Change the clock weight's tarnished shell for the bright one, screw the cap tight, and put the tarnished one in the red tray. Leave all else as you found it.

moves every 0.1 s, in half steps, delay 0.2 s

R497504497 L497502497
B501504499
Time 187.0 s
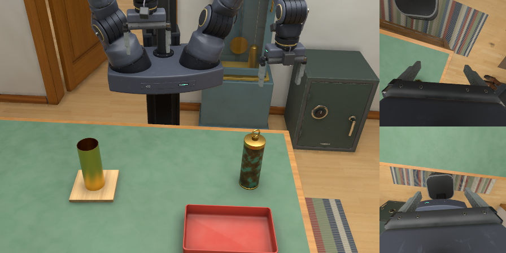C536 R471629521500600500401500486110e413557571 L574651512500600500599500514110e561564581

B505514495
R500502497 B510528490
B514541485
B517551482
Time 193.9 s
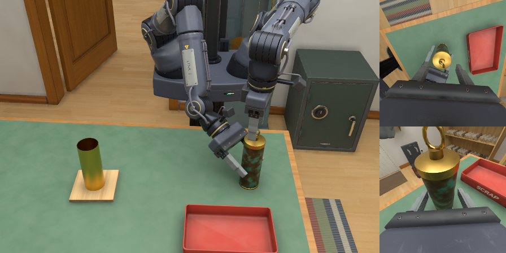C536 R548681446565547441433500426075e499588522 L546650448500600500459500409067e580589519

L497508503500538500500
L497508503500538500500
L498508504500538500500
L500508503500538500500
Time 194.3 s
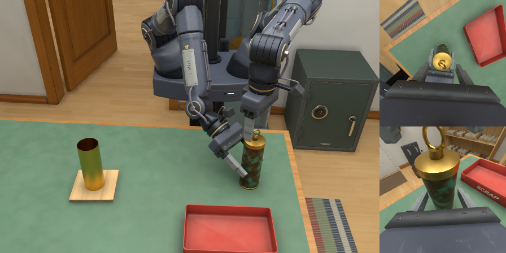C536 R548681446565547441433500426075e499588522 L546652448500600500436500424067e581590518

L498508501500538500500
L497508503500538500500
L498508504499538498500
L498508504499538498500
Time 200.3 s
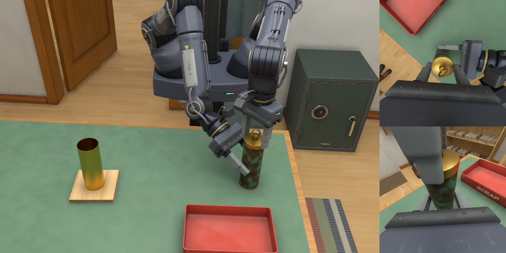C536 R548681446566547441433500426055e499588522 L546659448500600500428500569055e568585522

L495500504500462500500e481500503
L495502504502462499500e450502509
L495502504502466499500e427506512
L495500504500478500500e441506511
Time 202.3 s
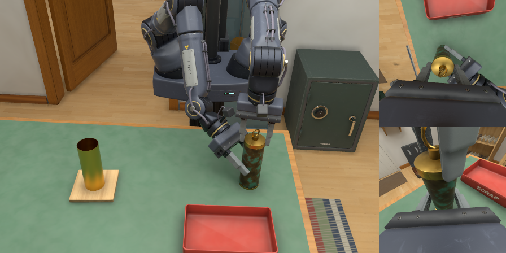C536 R548681446566547441433500426055e499588522 L546659448500600500403500523055e555586525

hold
L501502502500512500500
L498502501499552498500
L497500503499592498500
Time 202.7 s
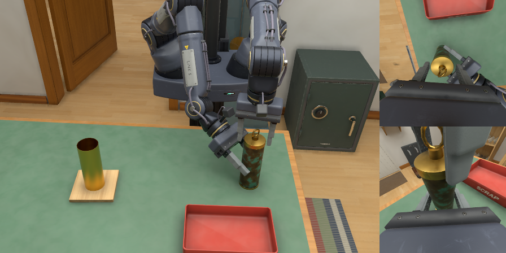C536 R548681446566547441433500426055e499588522 L546659448500600500403500524066e554586525

L497500503500612500500
L500502503500612500500
L497502503500612500500
L497500503500614500500
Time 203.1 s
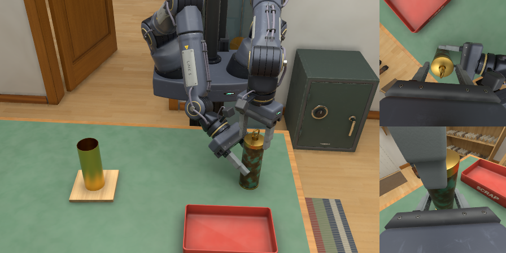C536 R548681446566547441433500426055e499588522 L546659448500600500436500577066e557585524

L497500503500614500500
L500500503500614500500
L497502503500614500500
L498500501500612500500
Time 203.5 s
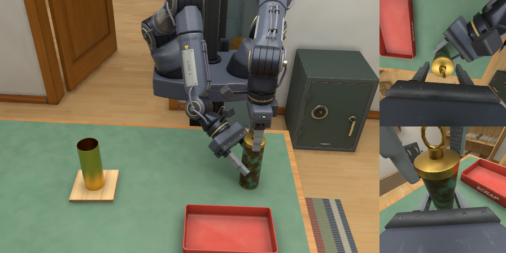C536 R548681446566547441433500426055e499588522 L546659448500600500512500599066e562585523

L498500501500614500500
L498500501500614500500
L497502503500616500500
L497502503500612500500
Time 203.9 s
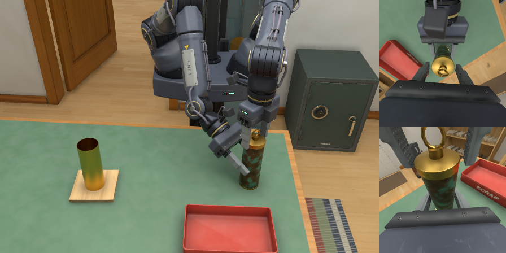C536 R548681446566547441433500426055e499588522 L546659448500600500580500560066e566585522

L498500504500614500500
L500500503499614498500
L498502501499614498500
L497502503502616499500
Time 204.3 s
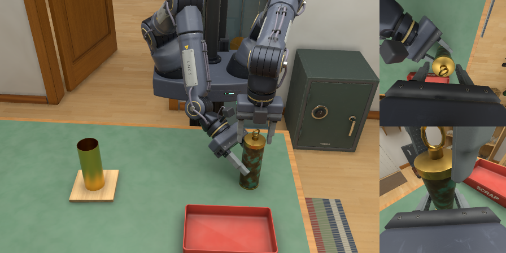C536 R548681446566547441433500426055e499588522 L546659448500600500599500484066e571586521

L497502503502612499500
L497500503500614500500
L500502503500612500500
L498500501500612500500
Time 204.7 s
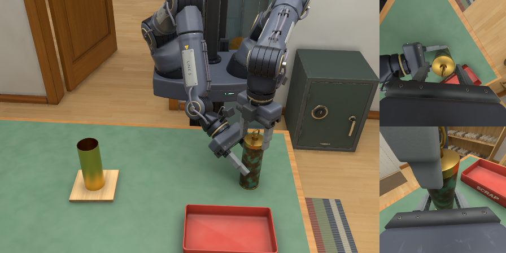C536 R548681446566547441433500426055e499588522 L546659448500600500547500412066e575588520

L498502501500612500500
L497500503500614500500
L498502504500616500500
L497500503500612500500
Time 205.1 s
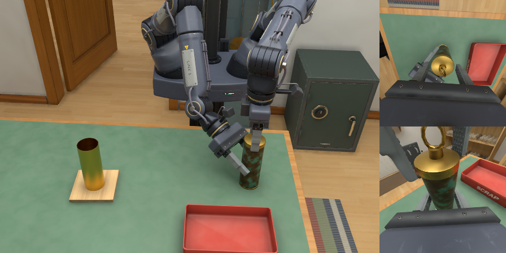C536 R548681446566547441433500426055e499588522 L546659448500600500478500403066e577589519

L498500501500612500500
L498500501500614500500
L497502503500614500500
L497502503500606500500
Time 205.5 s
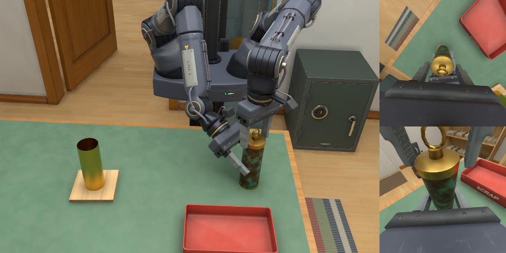C536 R548681446566547441433500426055e499588522 L546659448500600500414500449066e581591518

L498502501500574500500
L498500501500544500500
L500500503500528500500
L497502503500524500500
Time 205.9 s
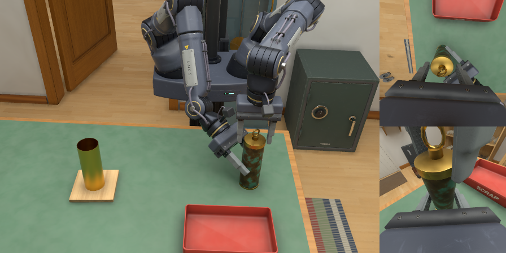C536 R548681446566547441433500426055e499588522 L546659448500600500401500513066e583593516

L497502503500524500500
L498502501500526500500
L500500503500524500500e509506498
L495502504500526500500e525528486
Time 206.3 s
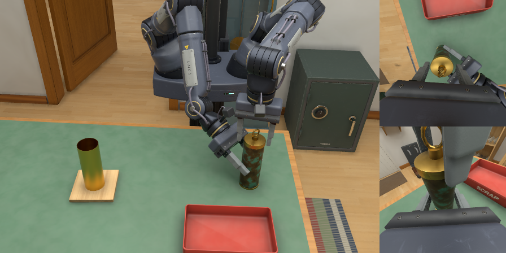C536 R548681446566547441433500426055e499588522 L546659448500600500404500528066e583593516

L497502503500522500500e536546480
L501502502500512500500
hold
hold
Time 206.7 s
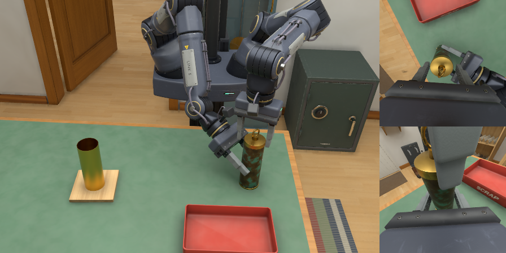C536 R548681446566547441433500426055e499588522 L546659448500600501410500544066e588598514

L496500501
hold
hold
L500502503
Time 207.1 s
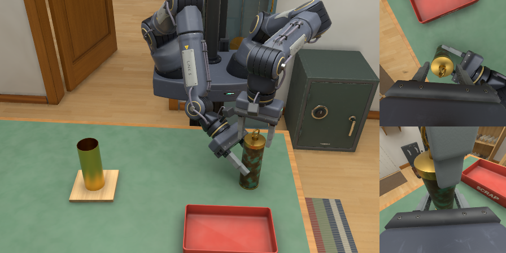C536 R548681446566547441433500426055e499588522 L546659448500600500410500544066e589600513

L501504504
L501502504497500500500
hold
hold
hold
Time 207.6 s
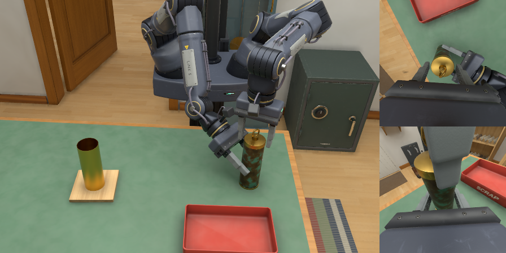C536 R548681446566547441433500426055e499588522 L546659448500600500410500544066e589599514

L498502501500500500460
L498502501500500500460
L497502503500500500460
L497500503500500500460
L497500503500500500490
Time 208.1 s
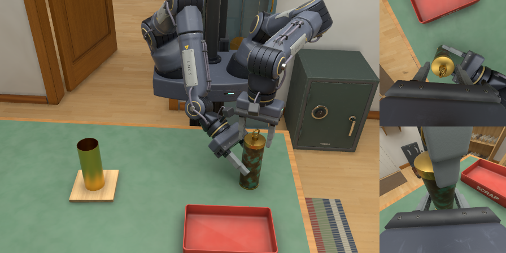C536 R548681446566547441433500426055e499588522 L546659448500600499410500544058e590599514

L497500503500500500490e500506497
L497500503500476500490e500504497
L497500503500434500500
L497500503500400500500
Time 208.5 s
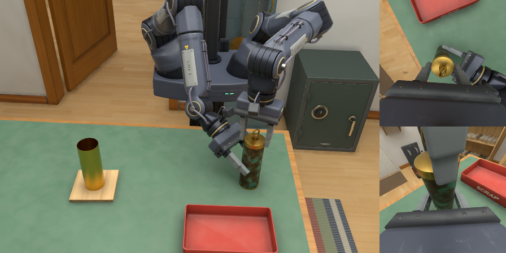C536 R548681446566547441433500426055e499588522 L546659448500600500408500539057e590600514

L497500503500386500500
L497500503500384500500
L498500501500384500500
L498500501500386500500
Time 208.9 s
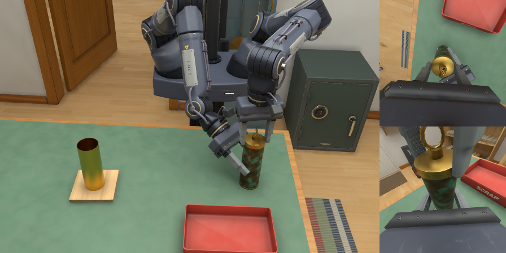C536 R548681446566547441433500426055e499588522 L546659448500600500403500476057e588598514

L498500501498388501500e494490505
L500500503498386501500
L500500503498388501500
L500500503498386501500
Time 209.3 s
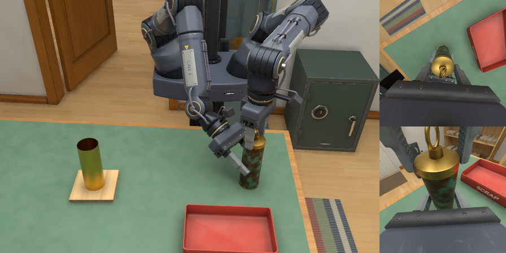C536 R548681446566547441433500426055e499588522 L546659448500600500451500413057e586596515

L498500504500386500500
L498500504499384498500
L498500504499388498500e491490505
L498500504500384500500
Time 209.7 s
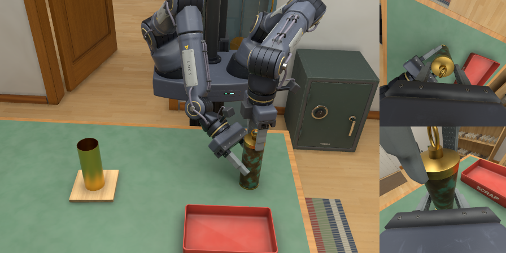C536 R548681446566547441433500426055e499588522 L546659448500600500529500404057e584593516

L498500504500386500500
L498500504500386500500
L498500504500386500500
L498500504500384500500
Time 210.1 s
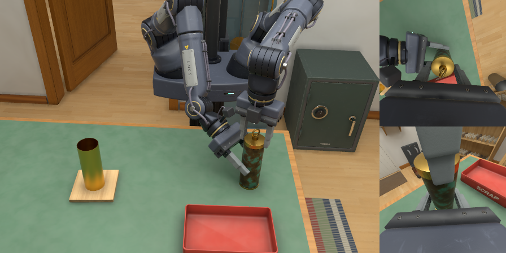C536 R548681446566547441433500426055e499588522 L546659448500600500589500455057e582591518

L498500504500384500500
L498500504500386500500
L498500504500386500500
L498500504500386500500e487494503
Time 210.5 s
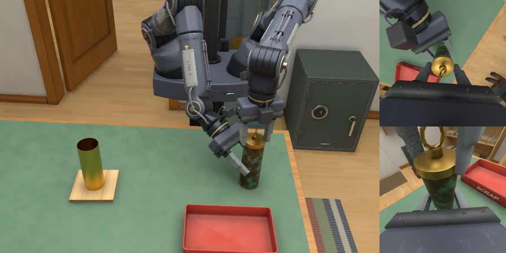C536 R548681446566547441433500426055e499588522 L546659448500600499594500535057e578589519

L498500504500386500500
L498500504500388500500
L498500504500386500500
L497500503500388500500
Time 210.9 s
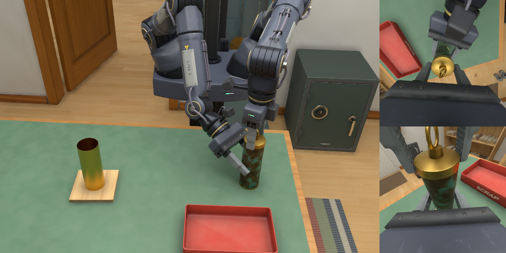C536 R548681446566547441433500426055e499588522 L546659448500600500539500592057e575587520

L497500503500386500500
L497500503498384501500
L497500503498384501500
L497500503500400500500
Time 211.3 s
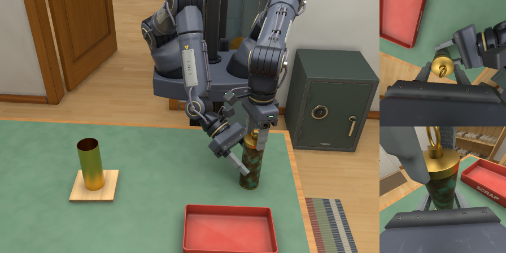C536 R548681446566547441433500426055e499588522 L546659448500600500462500592057e571586521

L497500503500432500500
L497500503500452500500
L497500503500460500500
L498500504500462500500e465498509
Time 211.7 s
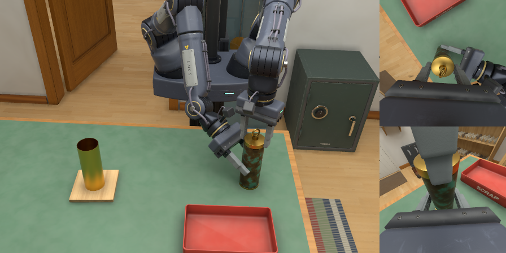C536 R548681446566547441433500426055e499588522 L546659448500600500415500553057e567585522

L498502504500464500500e431502514
L497500503500472500500e432506513
hold
hold
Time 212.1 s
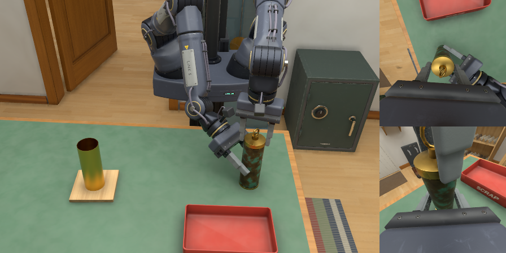C536 R548681446566547441433500426055e499588522 L546659448500600500404500528057e560585524

hold
L497500503499500498510
hold
hold
hold
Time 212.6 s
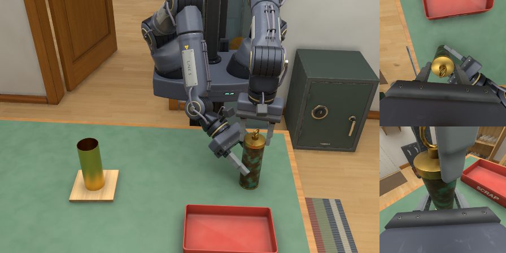C536 R548681446566547441433500426055e499588522 L546659448500600500403500525057e555585525

hold
hold
L501500502502510499500
L500500503502550499500
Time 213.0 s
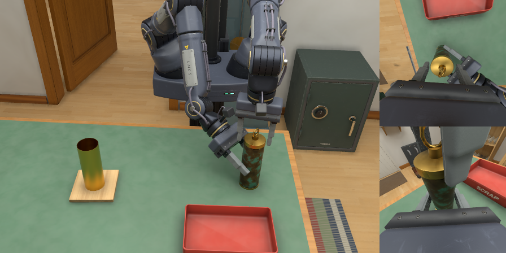C536 R548681446566547441433500426055e499588522 L546659448500600499403500525067e555585525

L498502501500590500500
L498502501500610500500
L498500501500612500500
L500500503500614500500
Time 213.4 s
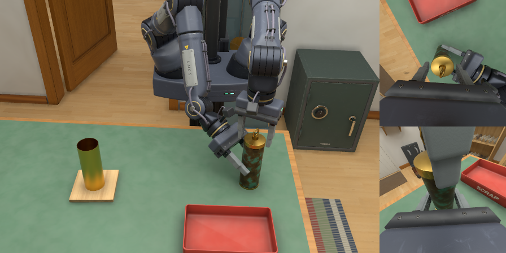C536 R548681446566547441433500426055e499588522 L546659448500600500416500555067e557585524

L500500503500612500500
L498502501500612500500
L497500503500614500500
L497500503500614500500
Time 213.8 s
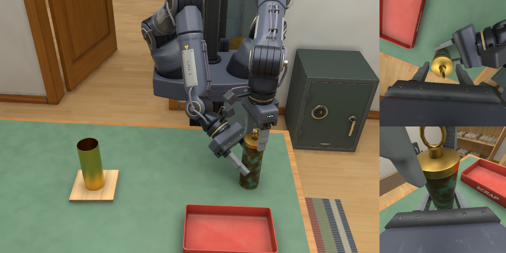C536 R548681446566547441433500426055e499588522 L546659448500600500481500598067e562585524

L498500501500614500500
L498500501500612500500
L500500503500614500500
L498502504500612500500
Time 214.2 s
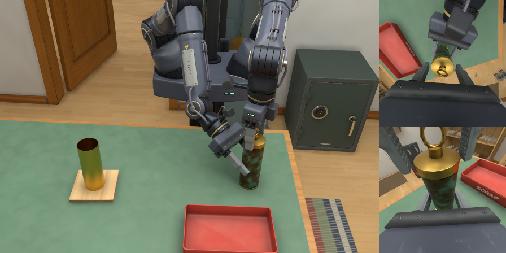C536 R548681446566547441433500426055e499588522 L546659448500600500558500581067e566585522

L497502503500612500500
L497502503499612498500
L498502501499612498500
L497500503500612500500
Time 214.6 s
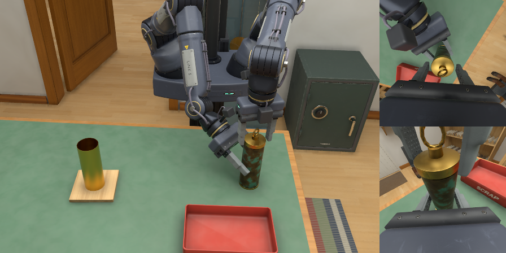C536 R548681446566547441433500426055e499588522 L546659448500600500599500513067e570586521

L498500501500614500500
L497500503500614500500
L500502503499616498500
L498502501499614498500
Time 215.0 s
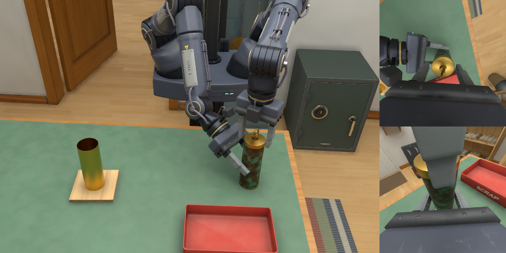C536 R548681446566547441433500426055e499588522 L546659448500600500578500438067e574587520

L498502501499614498500
L497502503502614499500
L498502504502612499500
L498500501500614500500
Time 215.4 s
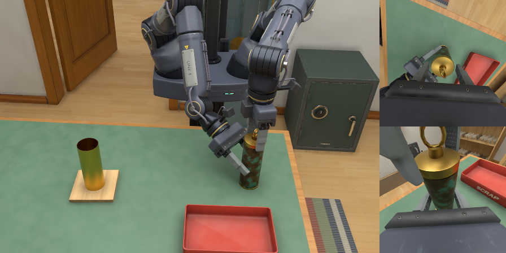C536 R548681446566547441433500426055e499588522 L546659448500600499498499400067e578589519

L498500501500616500500
L498500501500612500500
L497500503499614498500
L498500501499614498500
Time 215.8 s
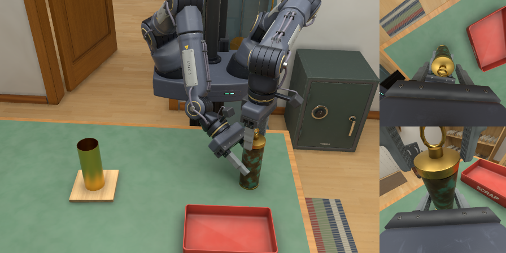C536 R548681446566547441433500426055e499588522 L546659448500600500433500425067e581591518

L497502503500606500500
L497502503500576500500
L500502503500546500500
L500500503500528500500
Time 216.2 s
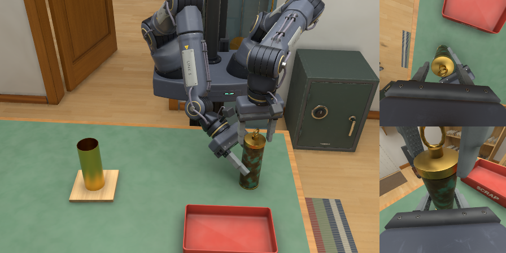C536 R548681446566547441433500426055e499588522 L546659448500600500400500495067e583593517

L498500501500526500500
L497502503500526500500
L497502503500526500500
L497502503500524500500
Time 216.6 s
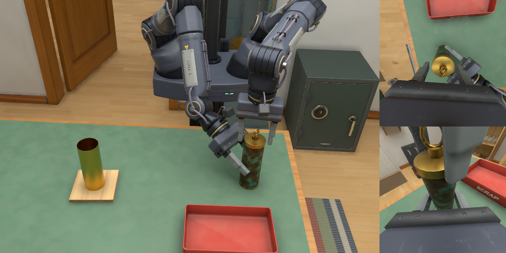C536 R548681446566547441433500426055e499588522 L546659448500600500403500525067e584593516

L495502504500526500500e524530485
L500502503500522500500e537546479
L503500500
hold
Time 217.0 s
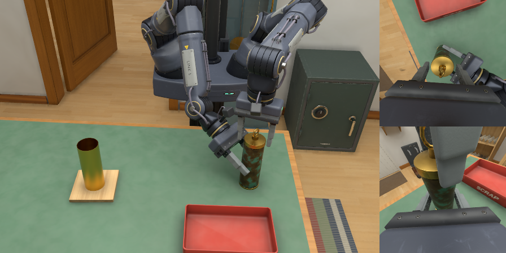C536 R548681446566547441433500426055e499588522 L546659449500600500408500540067e586595515

hold
hold
L497502503500500500460
L497502503500500500460
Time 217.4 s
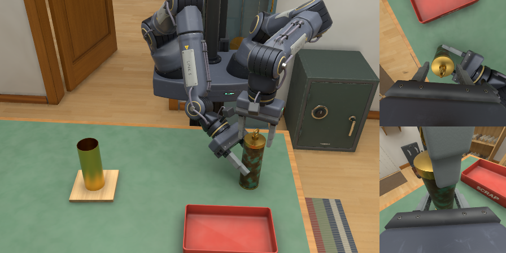C536 R548681446566547441433500426055e499588522 L546659448500600500410500544067e589599514

L497500503500500500460
L498500501
L498500501499500498460
L497500503500500500490
L497500503500480500490
L497500503500436500490
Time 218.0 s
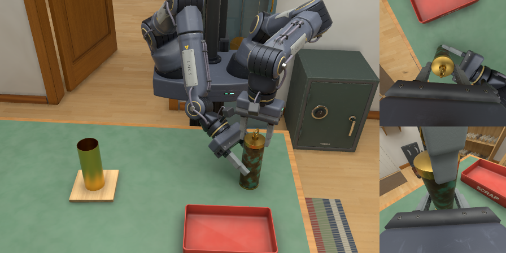C536 R548681446566547441433500426055e499588522 L546659448500600500410500544056e589599514

L497500503500402500500e497494503
L497500503500390500500
L498500501500386500500
L498500501500386500500
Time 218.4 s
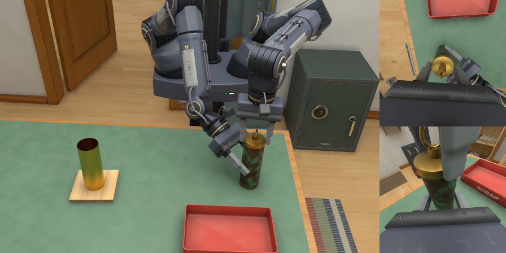C536 R548681446566547441433500426055e499588522 L546659448500600500400500508056e589598514

L498500501500386500500
L498500501499386498500
L500500503499388498500
L500500503500386500500
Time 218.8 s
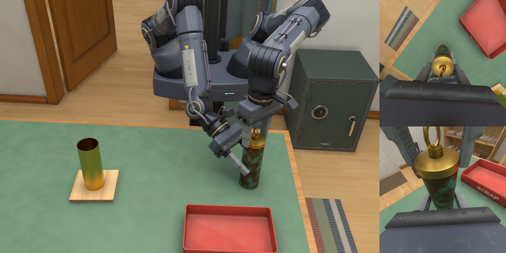C536 R548681446566547441433500426055e499588522 L546659448500600500426500433056e587596515

L500500503500386500500e493492504
L500500503500386500500
L500500503500386500500
L498500504500386500500
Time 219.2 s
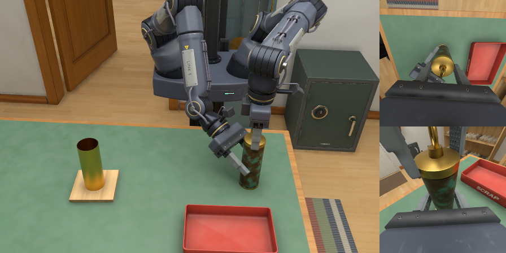C536 R548681446566547441433500426055e499588522 L546659448500600500497500400056e585593516

L498500504500386500500
L498500504502384499500
L498500504502386499500
L498500504500386500500
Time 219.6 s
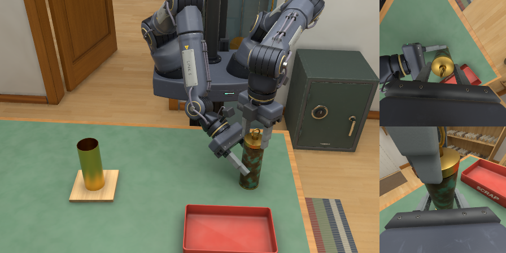C536 R548681446566547441433500426055e499588522 L546659448500600499577500437056e581590518

L498500504500388500500e488494505
L497500503500384500500
L497500503500386500500
L497500503500388500500
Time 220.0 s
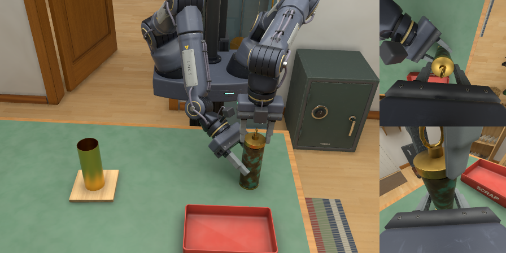C536 R548681446566547441433500426055e499588522 L546659448500600500600500502055e579589519

L500500503500388500500
L500500503500386500500
L500500503500386500500
L498500504500388500500
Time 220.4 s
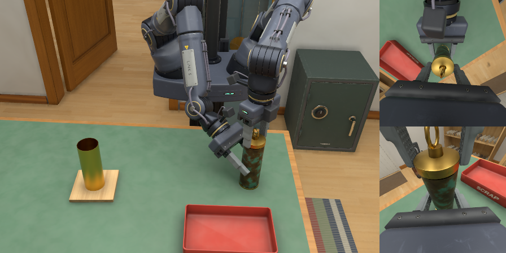C536 R548681446566547441433500426055e499588522 L546659448500600500567500575055e575587520

L498500504500386500500e485494504
L498500504500386500500
L498500504500386500500
L498500504500386500500
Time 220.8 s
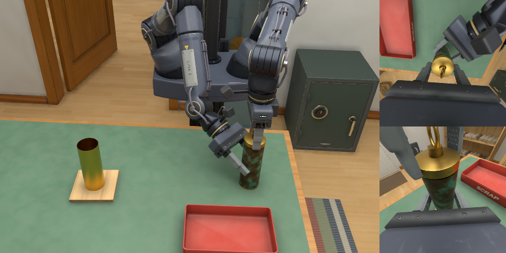C536 R548681446566547441433500426055e499588522 L546658448500600500492500600055e572586521

L498500504500402500500
L498500504500426500500
L498500504500452500500
L498500504500462500500
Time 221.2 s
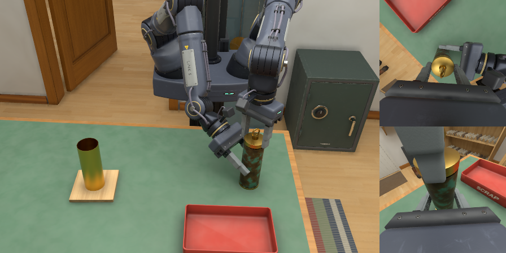C536 R548681446566547441433500426055e499588522 L546658448500600500420500560055e567585523

L498502504502462499500e473500505
L498502504502462499500e437502512
L498500504500470500500e429506513
hold
